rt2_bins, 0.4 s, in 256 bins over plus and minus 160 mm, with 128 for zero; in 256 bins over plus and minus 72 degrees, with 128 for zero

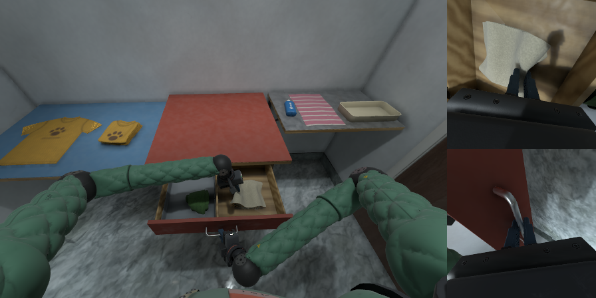R 395 -9 44, 71 34 -61, -65 0 -76, 10. L 588 -92 67, -1 -35 -94, 0 94 -35, 11. Base. Head -3 45. Camera 144 -4 810, 70 -4 -71, -5 -100 0

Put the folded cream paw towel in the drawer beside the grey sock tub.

0 128 128 128 128 128 128 255 128 148 109 122 128 128 158 128 128 128 128 128
